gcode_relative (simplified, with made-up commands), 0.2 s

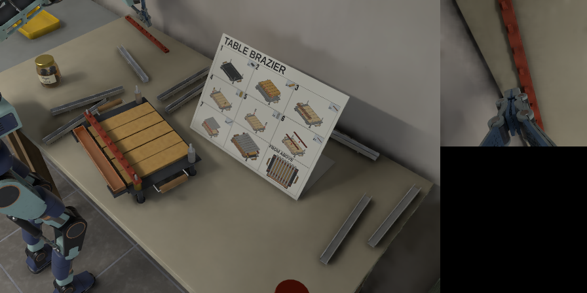R 784 127 59, 30 -6 -95, -94 17 -30, 0. Base. Camera -168 -1172 963, 51 47 -72, 68 -73 1

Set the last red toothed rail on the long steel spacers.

G91 G1 X4.3 Y1.3 Z-12.1 A0.0 B0.0 C0.0 S0.1
